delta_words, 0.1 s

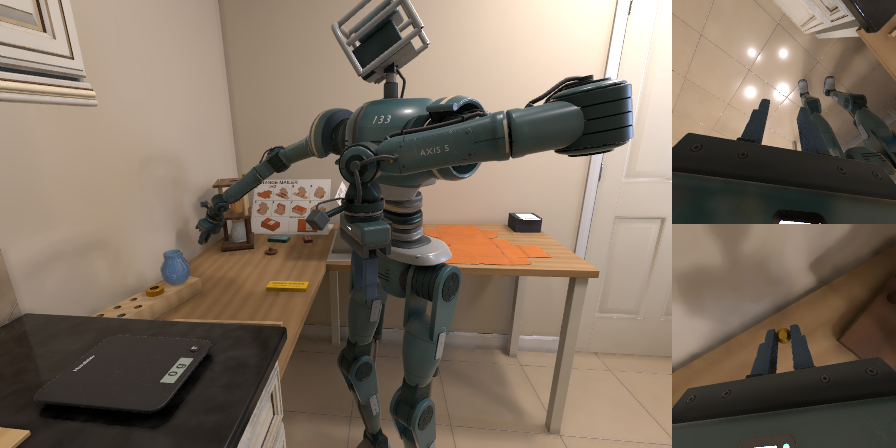R -584 453 1389, -53 81 25, 43 1 90, 18. L 40 265 535, 1 100 0, -30 0 96, 37. Base. Camera 536, -1 28 96, 100 3 0

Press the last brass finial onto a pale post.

R up 55 cw 4 close 18 L right 0 B500500500
